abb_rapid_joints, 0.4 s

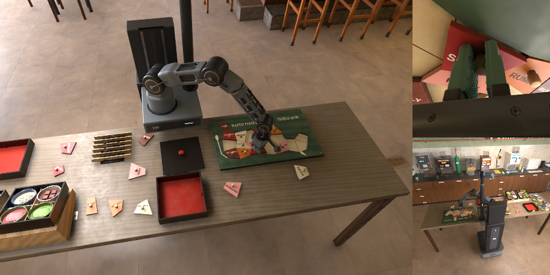R joints -59 60 78 -3 42 21, 348 459 29, 3 -2 -100, 64 -77 3, 13. Torso joints 564. Base. Camera 1135 42 1148, -63 11 -77, 18 98 0
MoveAbsJ [-58.5,60.3,77.6,-2.9,42.3,21.1], vmax, fine, tool0;
g_MoveTo 12.5;
Set_torso [564.4];
Set_base [0.0,0.0,0.0];

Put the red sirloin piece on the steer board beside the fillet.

MoveAbsJ [-57.6,61.1,77.3,0.1,41.9,18.5], vmax, fine, tool0;
g_MoveTo 0.0;
